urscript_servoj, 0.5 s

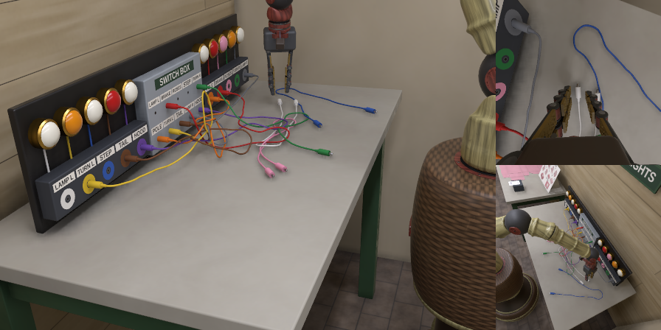R joints 29 28 23 72 -7 49 44, 644 -361 859, 6 -14 -99, -93 -37 -1, 30. Torso joints 97. Base. Camera 127 1161 1331, 35 -84 -42, -93 -37 -4
servoj([0.4976, 0.4933, 0.4018, 1.2647, -0.1190, 0.8605, 0.7650])
rq_move(198)
set_torso([0.097])
set_base([0.000, 0.000, 0.0000])

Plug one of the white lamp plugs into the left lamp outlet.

servoj([0.4866, 0.5056, 0.4382, 1.2892, -0.1276, 0.7893, 0.7878])
